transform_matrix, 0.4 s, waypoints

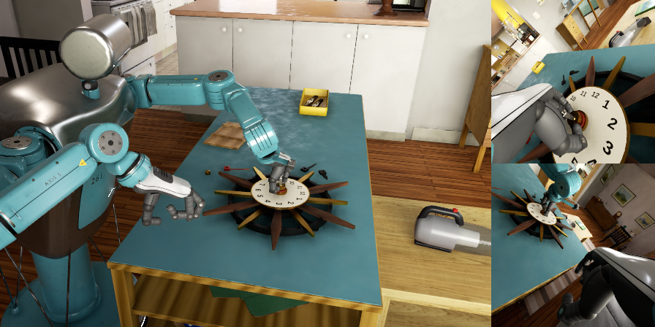R 500 -263 163, 0 0 -100, 91 42 0, 28, tips 16 17 107, 17 77 107, 6 44 74. L 665 100 53, -1 0 -100, -27 -96 0, 13, tips 17 -26 106, 17 -65 108, 7 -44 69. Base. Camera 772 -893 655, -18 87 -47, 98 21 1
right matrix: -0.419 0.908 0.001 0.500 0.908 0.419 0.002 -0.263 0.001 0.002 -1.000 0.163; gripper: 0.028; thumb: 0.016 0.017 0.107; index: 0.017 0.077 0.107; middle: 0.006 0.044 0.074
left matrix: 0.962 -0.274 -0.007 0.665 -0.274 -0.962 -0.001 0.100 -0.006 0.003 -1.000 0.053; gripper: 0.013; thumb: 0.017 -0.026 0.106; index: 0.017 -0.065 0.108; middle: 0.007 -0.044 0.069
base: 0.000 0.000 0.000

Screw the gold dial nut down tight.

right matrix: -0.419 0.908 0.002 0.500 0.908 0.419 0.002 -0.263 0.001 0.002 -1.000 0.163; gripper: 0.029; thumb: 0.016 0.017 0.106; index: 0.016 0.077 0.107; middle: 0.006 0.044 0.073
left matrix: 0.711 -0.704 0.000 0.667 -0.704 -0.711 0.002 0.101 -0.001 -0.001 -1.000 0.053; gripper: 0.009; thumb: 0.017 -0.029 0.105; index: 0.018 -0.061 0.106; middle: 0.007 -0.044 0.065
